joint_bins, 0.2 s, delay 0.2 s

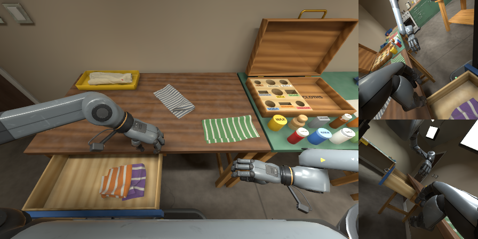R joints 71 99 -128 115 -158 -50 -154, 286 -238 845, 16 53 -83, 23 80 56, 34, tips 17 21 124, 26 72 124, 6 72 124, -15 72 121. L joints 38 83 -51 128 -78 54 136, 349 111 954, 0 6 -100, -3 100 6, 32, tips 17 -22 124, 26 -71 125, 6 -71 125, -15 -72 121. Torso joints 666. Base. Head 0 52. Camera 125 0 1414, 62 0 -79, 0 -100 0

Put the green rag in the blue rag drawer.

128 128 128 127 128 128 128 91 128 128 128 128 128 128 128 128 128 128 128 128 140 108 123 120 117 133 144 132 128 136 128 129 119 128 128 119 128 128 120 128 128 128 128 128 128 128
